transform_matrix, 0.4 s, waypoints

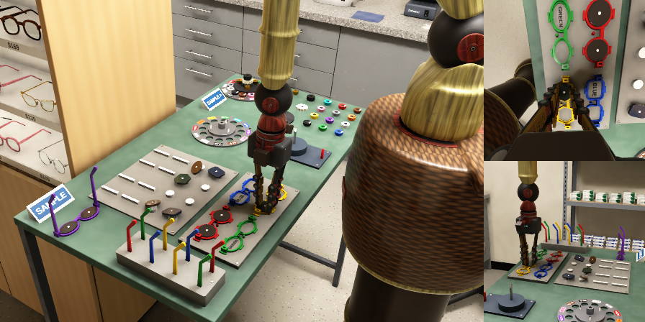R 380 -5 27, 0 0 -100, 90 -43 0, 22. Base. Camera 378 920 754, 6 -83 -55, -100 -9 3
matrix: 0.427 0.904 -0.002 0.380 0.904 -0.427 0.000 -0.005 0.000 -0.002 -1.000 0.027; gripper: 0.022
base: 0.000 0.000 0.000

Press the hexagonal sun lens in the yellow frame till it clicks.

matrix: 0.426 0.904 -0.009 0.381 0.905 -0.426 0.002 -0.005 -0.002 -0.009 -1.000 0.024
